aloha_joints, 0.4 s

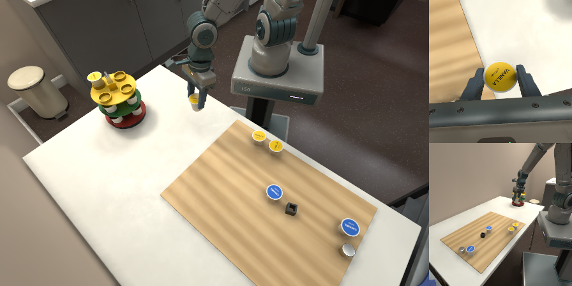R joints -33 16 -72 135 30 31 -22, 374 -202 193, 16 -12 -98, -63 -78 -1, 49. Torso joints 484. Base. Camera 862 5 743, -52 -16 -84, -26 97 -3
[-0.571, 0.280, -1.250, 2.350, 0.520, 0.550, -0.383, 0.44, 0.484, 0.000, 0.000, 0.000]

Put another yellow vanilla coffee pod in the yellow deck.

[-0.177, 0.334, -1.145, 2.210, 0.585, 0.660, -0.661, 0.42, 0.484, 0.000, 0.000, 0.000]
